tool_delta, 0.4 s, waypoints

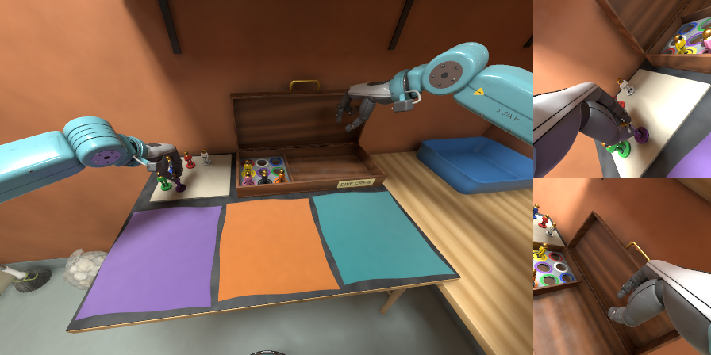R 218 227 470, -16 95 25, -52 -30 80, 11, tips 15 28 124, 16 65 125, 7 44 74. L -272 355 393, 1 100 9, -13 9 -99, 8, tips 15 -34 124, 21 -55 125, 4 -59 125. Base. Head -3 43. Camera 426, 0 68 73, 100 0 0

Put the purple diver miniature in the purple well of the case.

R500500500500500500501t500500500i500500500m500500499 L506492447500500500492t501494498i500505498m500503499 B500500500 E500499
